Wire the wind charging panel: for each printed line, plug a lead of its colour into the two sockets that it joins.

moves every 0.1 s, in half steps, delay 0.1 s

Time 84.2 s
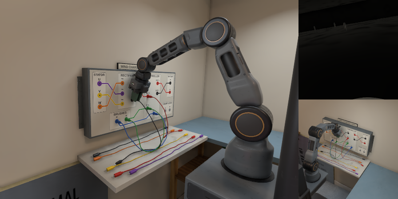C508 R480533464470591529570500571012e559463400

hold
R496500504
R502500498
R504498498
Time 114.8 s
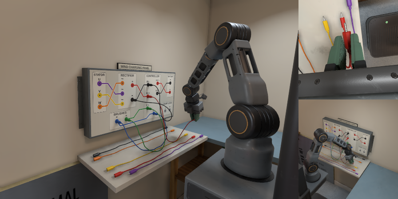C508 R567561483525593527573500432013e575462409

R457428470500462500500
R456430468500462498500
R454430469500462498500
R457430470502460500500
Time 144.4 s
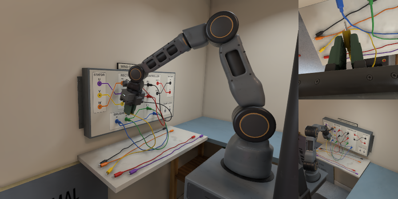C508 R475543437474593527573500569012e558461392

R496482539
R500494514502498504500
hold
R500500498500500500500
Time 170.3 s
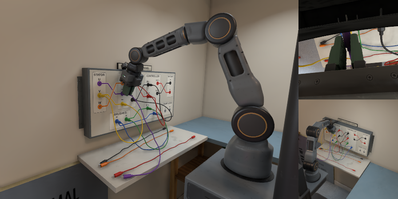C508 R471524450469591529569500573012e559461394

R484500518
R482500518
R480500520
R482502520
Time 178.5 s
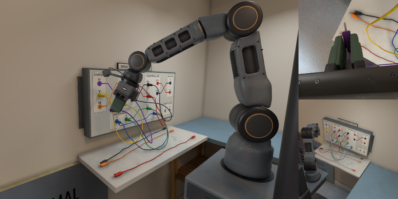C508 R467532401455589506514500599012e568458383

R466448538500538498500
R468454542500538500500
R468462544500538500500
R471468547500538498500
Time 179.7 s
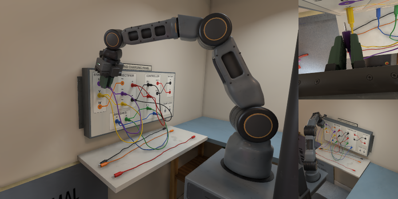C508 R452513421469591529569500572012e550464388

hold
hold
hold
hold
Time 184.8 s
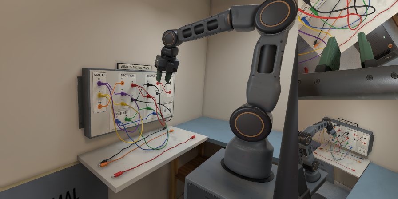C508 R516508448484591539596505526034e590456375

R570572549498528502500
R566574549498526502500
R566576549498526502500
R566576549498526502500
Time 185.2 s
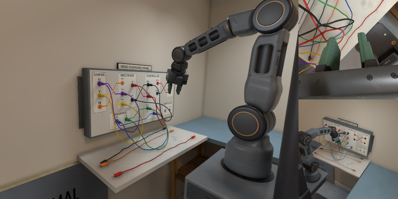C508 R531523459491591540600507506034e588456375

R563576548498526500500
R561578548500524500500
R561578548500522502500
R563580546500522502500
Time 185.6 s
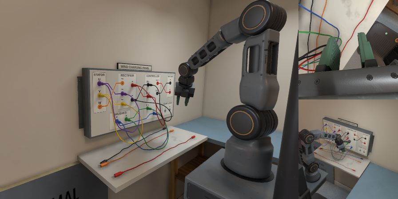C508 R545539469497592540599509488034e583456382

R561582546500520502500
R557586542502516502500
R555588540502514500500
R550590537504510500500
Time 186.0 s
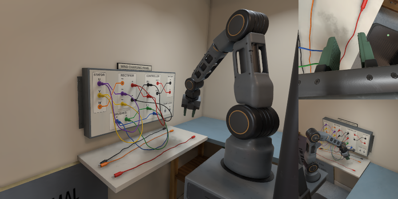C508 R559559479502591541596510473034e578459400

R540592538
R517584546504502500500
R490570559
R465546564
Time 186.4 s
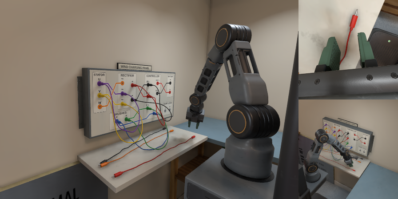C508 R566575487503591542595511469034e577464414

R447524566
R437510565
R434506563
R436504563502500500500
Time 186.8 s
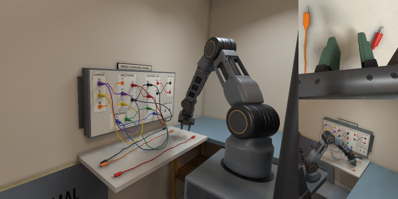C508 R556582500504590542595511469034e571472426

R438502561
R442502557
R451502548
R471502527
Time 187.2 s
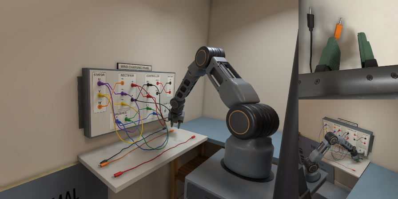C508 R542583513504590543595510469034e564480433

hold
hold
hold
R500502500500508500497
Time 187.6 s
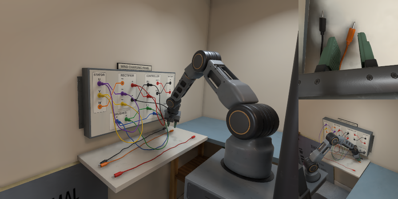C508 R539583516504590543595511469034e562483435

R498504498500518500493
R496506496500526502500
R495506494502530502494
R497508494502532502500
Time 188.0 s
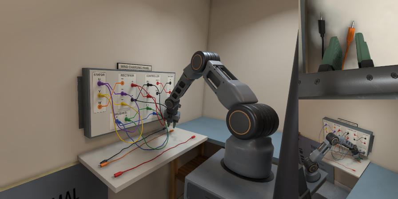C508 R538584516508590542590511459027e561484435

R498510496500530502500
R500522504500522500500
R503534512500512500500
R503538510500506500500
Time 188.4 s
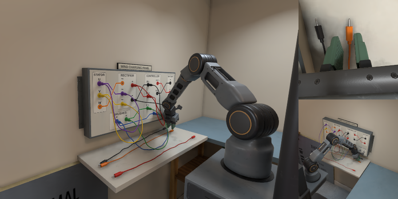C508 R538586516516590540580512441023e558487437

R503530506
R500516502
hold
R500504500500498500477
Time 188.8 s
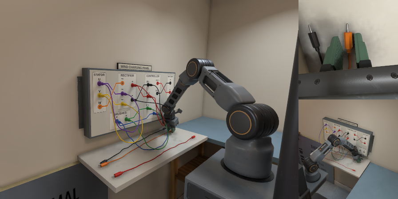C508 R538592517518590540578512439023e557491440

hold
hold
R498504502
hold
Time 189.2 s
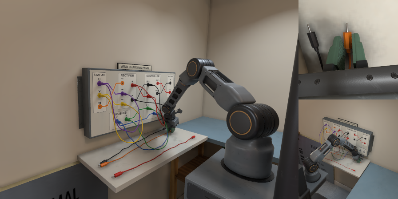C508 R538592517517590540578512439013e557491440

hold
hold
hold
R503476490
R513452474498498500500
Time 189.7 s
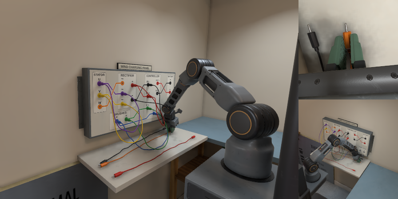C508 R538592517518590540578512439012e557491440

R539456448494494499500
R563478427492490497500
R576490417490490497500
R577490413487490495500
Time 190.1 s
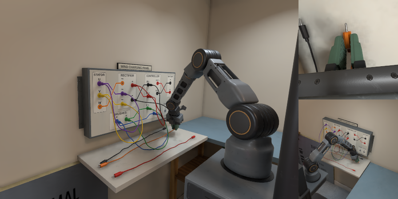C508 R548585505516591537582509443012e564477430

R571490410487486495500
R560492407489484495500
R530492400490478497500
R493494398490470499500
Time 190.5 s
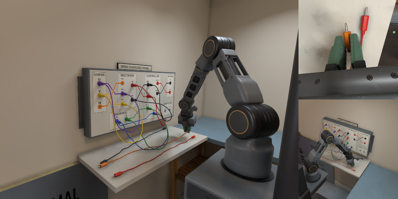C508 R561583488516593533587503450012e570470422

R457496402490464499500
R434496411490462501500
R421498416492460501500
R419498416492460503500
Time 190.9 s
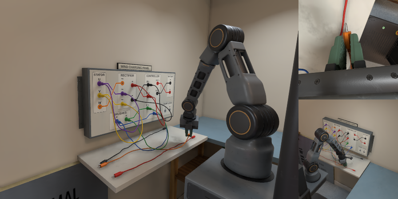C508 R554581468509595529596500472012e570463410

R418498414492460503500
R419498416492460501500
R419500416492462499500
R420498414490462499500
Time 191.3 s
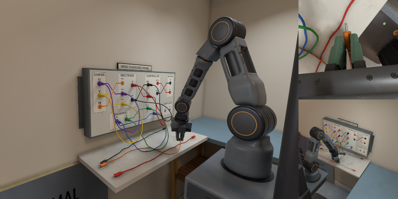C508 R538580450500597526600500501012e567461401

R420498414490460501500
R418498414492460501500
R419494416494460499500
R421486418494462499500
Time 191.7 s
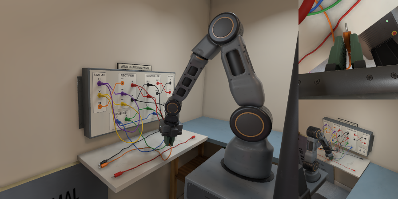C508 R522580432494598520596500529012e563460395

R428462429494466499500
R438434444496470500500
R454408469500476502500
R469394489502484502500
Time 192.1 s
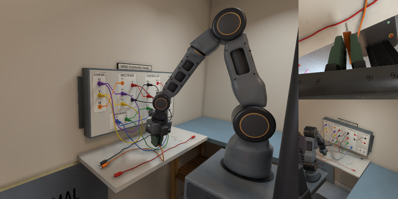C508 R507572417491598515586500552012e564459388

R480388504504492502500
R483388514504494504500
R480390522507494505500
R473394529509494505500
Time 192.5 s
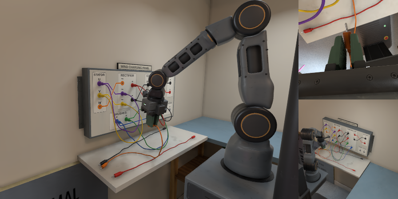C508 R502549417488598517581500559012e576456383

R460400538509492507500
R451408546511490507500
R441422555511488509500
R436434559511488509500
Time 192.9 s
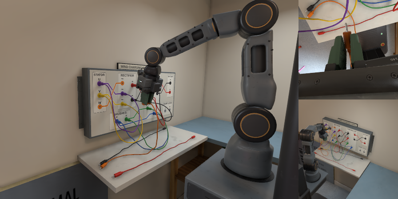C508 R494527424482596522577500564012e579456382

R434446563511490511500
R436456563511490509500
R442470562509490507500
R452480555507492507500
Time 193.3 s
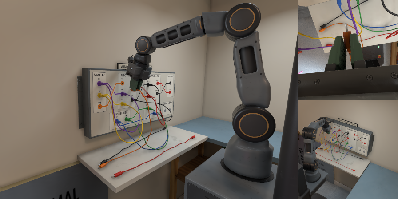C508 R480515437473592527571500570012e569458387

R471490533
hold
R500500500
hold
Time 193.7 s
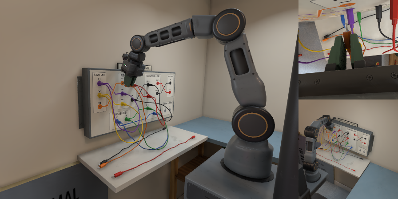C508 R473513445469591529569500572012e564459391

hold
hold
R499492508500496500500
R496486519500494500500
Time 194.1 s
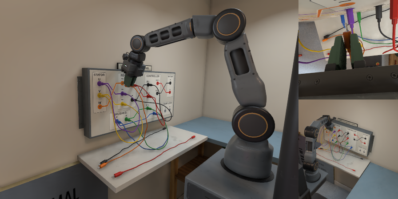C508 R473513445469591529569500572012e564459391

R494486521
R494492519500498500500
R492498515
R491500511
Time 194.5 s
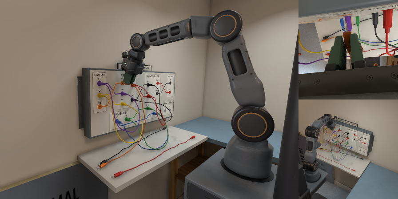C508 R472510448469591528567500575012e562460393

R489500511
R487500511
R486500516
R484500518500500500500
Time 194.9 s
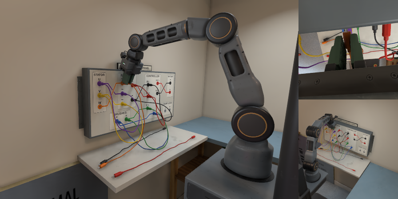C508 R470510451469591528566500575012e559461395

R484500518
R484500518
R487500513
hold
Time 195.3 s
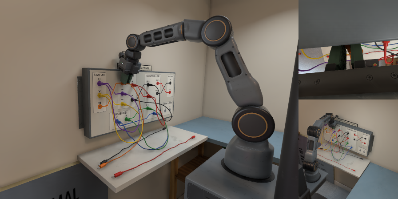C508 R468510452470592527566500575012e556463397

hold
R495500507
R502500500
R504500498
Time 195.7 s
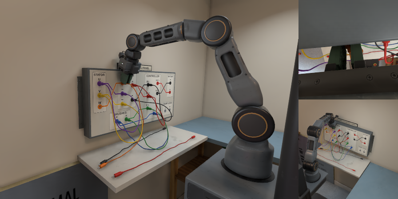C508 R468510452470591527566500575012e556463397

hold
hold
R502500502500500500515
R500500502
hold
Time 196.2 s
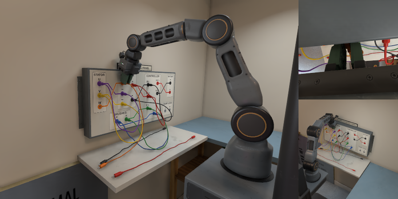C508 R468510452468591528566500575012e557462396

hold
hold
hold
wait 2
R509476489
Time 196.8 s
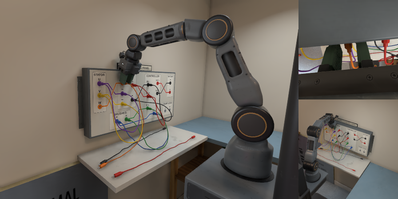C508 R468510452468591528566500575027e557462396

R520456476500496498497
R527460453498482498500
R529484435498470496500
R526506427497466494495
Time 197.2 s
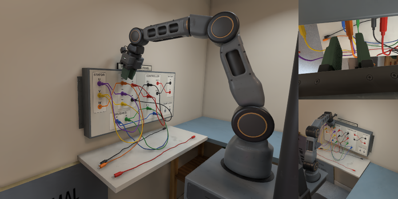C508 R472504447467591526562500578026e562460393

R523522429497464494500
R519536436495462494500
R516544440496462496500
R514550442498464496500
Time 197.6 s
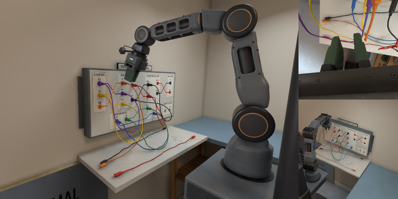C508 R477508432465593515539500592021e570457387

R512556444499462494500
R510558445499462494500
R510560447497464494500
R510562447497464494500
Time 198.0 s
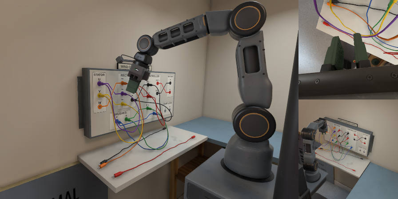C508 R480519420466594505512499599021e573457385

R510564447499462494500
R510564447500462496500
R511564449500464496500
R511564449502464496500
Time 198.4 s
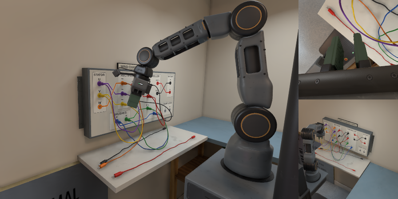C508 R482533409469595495485500599021e573457384

R509564451501462494500
R509566451501462494500
R507568453502464496500
R507570455502464498500
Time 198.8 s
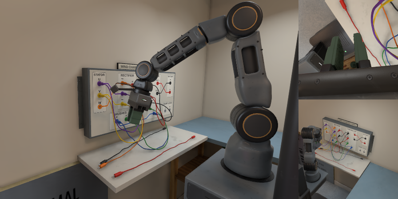C508 R484547398475596489458500591021e568458384

R506572459502464496500
R500576464502462496500
R495582472500462498500
R487588491500466500500
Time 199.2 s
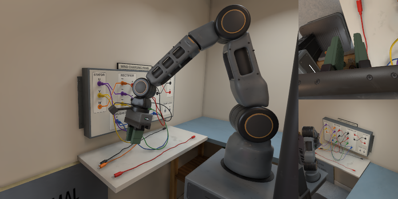C508 R486563389482597485435500576021e559460385

R475590513500472500500
R463578534498478500500
R455560551498484502500
R452536561500490502500
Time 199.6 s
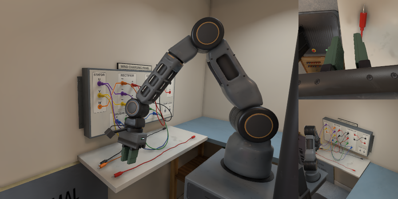C508 R481581390486597480420501560021e542469389

R453520565
R453510565
R455508565
R456504559
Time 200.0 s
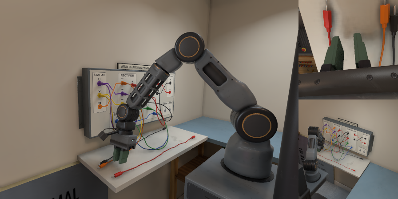C508 R470587404486597480418500557021e533477397

R461504552
R477502533
hold
hold
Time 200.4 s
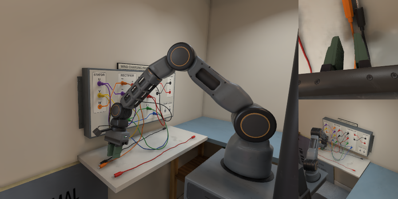C508 R462588414486597479418500557021e529483402

hold
hold
R496514498
R494528497
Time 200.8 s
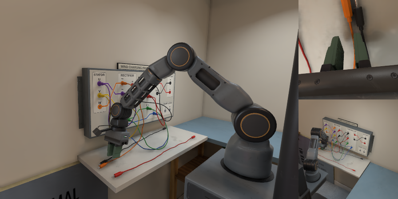C508 R462588414486597480418500557021e529483402

R501526492500502500500
R515514486500506500500
R522506484500512500500
R524502483500514500500
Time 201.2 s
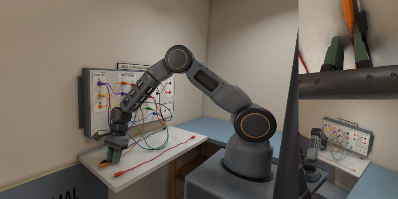C508 R463593413485597480419500558022e527485402

R522496484498514500500
R517490486494514503500
R497480490489512509500
R483476492485512514500
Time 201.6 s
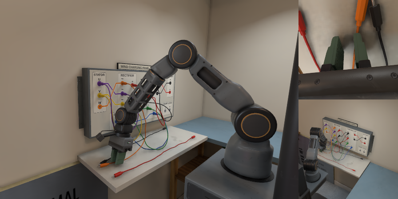C508 R467592409482596480425500567021e530481400

R477478492484510516500
R479484492486508516500
hold
R496498498496502502500
